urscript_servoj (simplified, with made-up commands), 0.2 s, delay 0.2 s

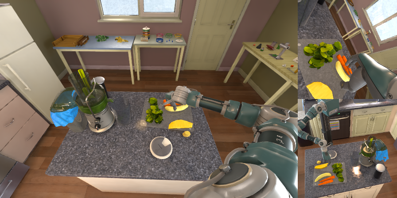R joints 22 73 -38 107 34 -60 41, 507 -415 154, -3 -27 -96, 99 -11 0, 51, tips 15 14 124, 24 80 125, 6 80 125, -10 41 66, -22 39 59. Torso joints 915. Base. Head -28 45. Camera 124 -45 725, 62 -33 -71, -47 -88 0
servoj([0.3813, 1.2740, -0.6575, 1.8675, 0.5858, -1.0522, 0.7165])
rq_move(119)
set_thumb([0.015, 0.014, 0.124])
set_index([0.024, 0.080, 0.125])
set_middle([0.006, 0.080, 0.125])
set_ring([-0.010, 0.041, 0.066])
set_little([-0.022, 0.039, 0.059])
set_torso([0.915])
set_base([0.000, 0.000, 0.0000])
set_head([-0.4933, 0.7840])

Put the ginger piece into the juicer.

servoj([0.0257, 1.5934, -0.7006, 1.9832, 0.4397, -0.6838, 1.3110])
rq_move(112)
set_thumb([0.015, 0.012, 0.124])
set_index([0.024, 0.081, 0.125])
set_middle([0.006, 0.081, 0.125])
set_little([-0.022, 0.040, 0.059])
